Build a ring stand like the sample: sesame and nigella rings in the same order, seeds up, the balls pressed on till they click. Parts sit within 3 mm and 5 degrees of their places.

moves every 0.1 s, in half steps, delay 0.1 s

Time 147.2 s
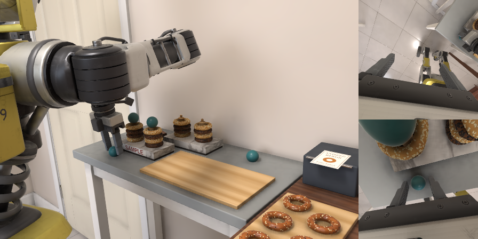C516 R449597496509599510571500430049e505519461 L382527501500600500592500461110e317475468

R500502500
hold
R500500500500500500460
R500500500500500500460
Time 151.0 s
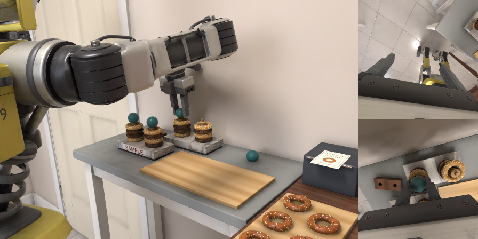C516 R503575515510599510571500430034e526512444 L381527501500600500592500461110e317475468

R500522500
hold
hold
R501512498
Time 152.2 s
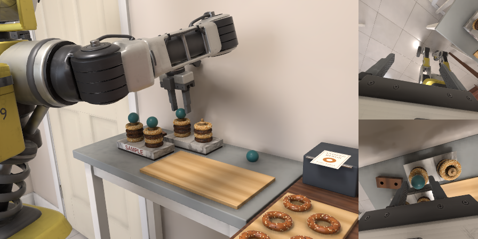C516 R505564514510599510571500430050e526508442 L381527501500600500592500461110e317475468

R550440454
R567480441
R573514433
R573536433
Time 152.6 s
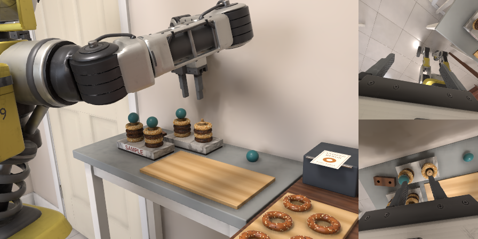C516 R517561502510599510571500430050e535506428 L382527501500600500592500461110e317475468

R572544435e535520428
R571546436e529518427
R571546436
R571546436
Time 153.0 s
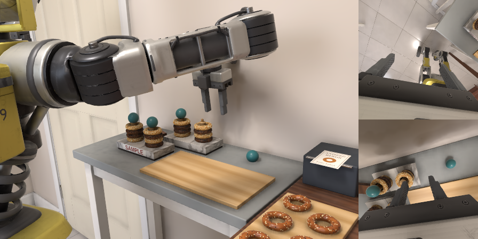C516 R535572486509599510571500430050e542511412 L382527501500600500592500461110e317476468

R571548436
R569552437
R563554443
R546550457
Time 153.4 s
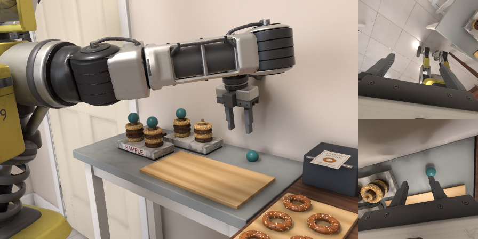C516 R548582474509599510571500430050e545517398 L382527501500600500592500461110e317476468

R529544472
R514526487
hold
hold
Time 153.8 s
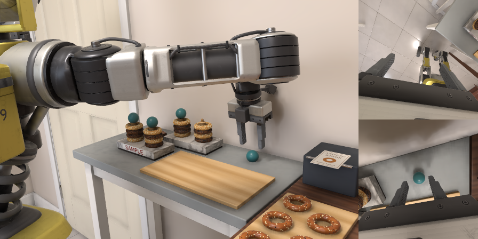C516 R552588471510599510571500430050e545519395 L382527501500600500592500461110e317476468

hold
R502532501
R502562501
R501552498e499508511
R500524500e499500506
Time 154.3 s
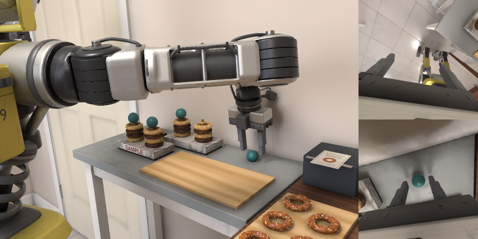C516 R553597471510599510571500430050e545521396 L382527501500600500592500461110e317475468

Re499498502
R500502500
hold
R500500500500500500460
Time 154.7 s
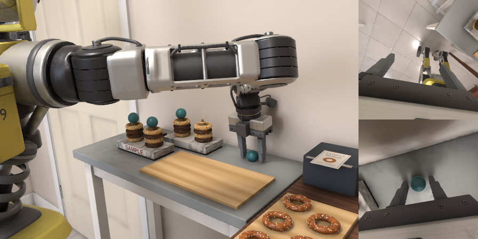C516 R553598471510599510571500430050e545521397 L382527501500600500592500461110e317475468

R500500500500500500460
R500500500500500500464
hold
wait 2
R495474504
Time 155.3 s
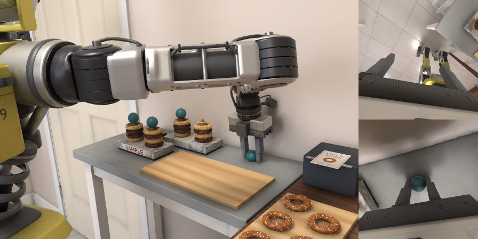C516 R553598471510599510571500430034e545521397 L382527501500600500592500461110e317475468

R487448511
R467438527
R448438545
R438442555
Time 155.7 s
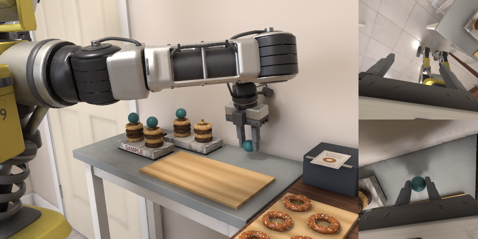C516 R546585476510599510571500429034e544518400 L382527501500600500592500461110e317475468

R436444558
R435446556e487470561
R435446556
R437448557
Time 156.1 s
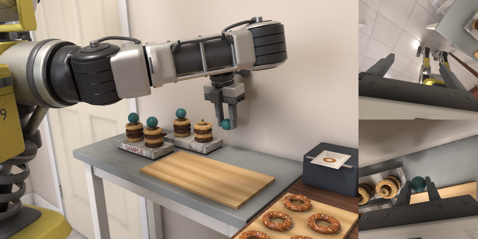C516 R533575487510599510571500430034e542512414 L382527501500600500592500461110e317475468

R441452554
R449464543
R461478533
R480490519
